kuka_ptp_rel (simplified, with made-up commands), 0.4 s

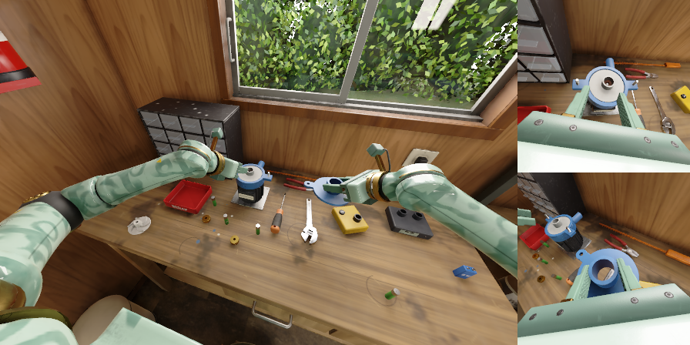R joints 62 42 -61 109 74 -61 -149, 549 -85 206, 53 57 -63, 73 -68 0, 46. L joints 50 54 -51 120 57 -77 -113, 547 229 196, 74 -17 -65, -22 -97 1, 50. Torso joints 391. Base. Head 17 41. Camera 130 24 576, 72 22 -66, 29 -96 0

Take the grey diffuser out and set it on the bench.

R: PTP_REL {A1 -2.45, A2 8.70, A3 1.55, A4 2.59, A5 4.28, A6 4.58, A7 -6.33}
R: GRIP(30.0)
L: PTP_REL {A1 1.09, A2 -3.21, A3 -0.85, A4 -1.93, A5 -1.00, A6 -2.00, A7 1.31}
